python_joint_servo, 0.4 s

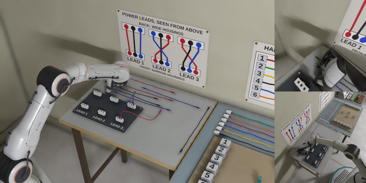R joints -14 44 79 41 47 -65, 716 332 780, -23 31 -92, 79 61 0, 4, tips 24 48 155, 25 86 157, 9 61 105, -14 57 94, -31 56 84. Torso joints 380. Base. Camera -66 -1007 2030, 45 62 -64, 78 -62 -6
arm.servo_j([-0.244, 0.760, 1.375, 0.721, 0.828, -1.136])
arm.gripper.move(0.004)
arm.move_thumb(0.024, 0.048, 0.155)
arm.move_index(0.025, 0.086, 0.157)
arm.move_middle(0.009, 0.061, 0.105)
arm.move_ring(-0.014, 0.057, 0.094)
arm.move_little(-0.031, 0.056, 0.084)
torso.move(0.380)
base.move(0.000, 0.000, 0.000)

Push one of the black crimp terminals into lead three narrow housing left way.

arm.servo_j([-0.249, 0.759, 1.377, 0.722, 0.823, -1.132])
arm.gripper.move(0.005)
arm.move_thumb(0.024, 0.047, 0.155)
arm.move_index(0.025, 0.085, 0.156)
arm.move_middle(0.009, 0.062, 0.105)
arm.move_ring(-0.014, 0.058, 0.093)
arm.move_little(-0.030, 0.056, 0.084)
